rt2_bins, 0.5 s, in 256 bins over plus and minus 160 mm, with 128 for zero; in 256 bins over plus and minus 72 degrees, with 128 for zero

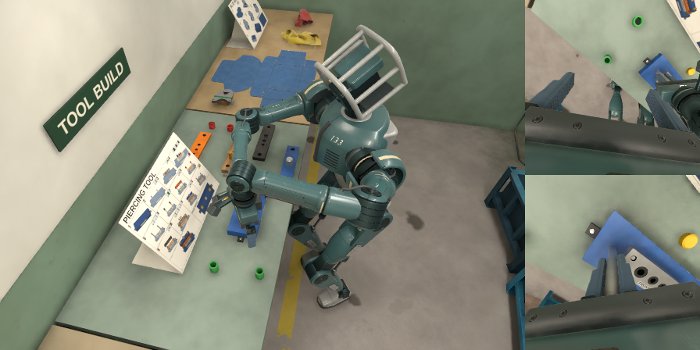R 463 81 91, 0 0 -100, 34 -94 0, 15. L 491 268 297, 0 0 -100, 0 -100 0, 110. Base. Camera 599 821 1122, -19 -65 -74, -96 29 -2

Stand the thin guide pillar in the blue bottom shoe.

0 128 128 107 128 128 128 255 128 128 128 128 128 128 0 128 128 128
